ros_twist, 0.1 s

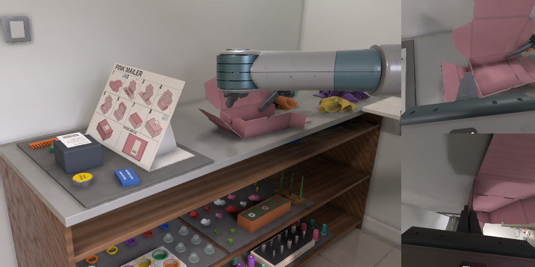R 738 -193 890, 22 80 -55, -96 29 4, 2. L 716 87 976, 57 -43 -70, -44 -88 17, 0. Base. Camera -78 1256 1381, 58 -73 -35, -78 -63 2

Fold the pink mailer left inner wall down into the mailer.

right_twist: {linear: {x: 0.000, y: 0.000, z: 0.000}, angular: {x: 0.00, y: 0.00, z: 0.00}}
right_gripper: {position: 0.000}
left_twist: {linear: {x: -0.147, y: 0.162, z: -0.056}, angular: {x: -0.01, y: 0.14, z: -0.04}}
left_gripper: {position: 0.000}
cmd_vel: {linear: {x: 0.000, y: 0.000}, angular: {z: 0.00}}
